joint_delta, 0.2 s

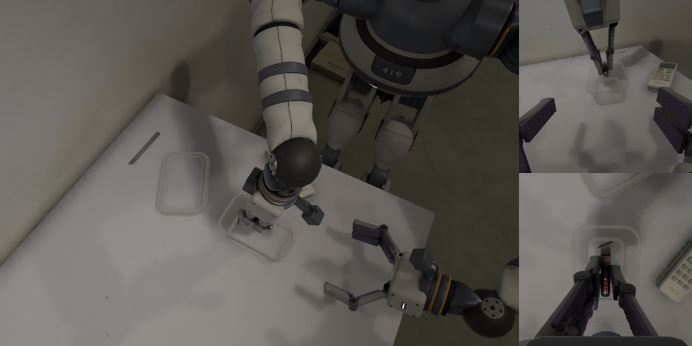R joints 141 -2 37 61 -44 -76 131, 520 -105 77, -1 -23 -97, -100 1 0, 13. L joints 100 39 87 66 -13 -60 73, 523 57 89, -1 -97 -24, -99 4 -15, 120. Torso joints 383. Camera 805 33 743, -48 -23 -85, -47 88 2

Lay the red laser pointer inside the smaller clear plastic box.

R481489493499502522513487 L500500500500500500500500
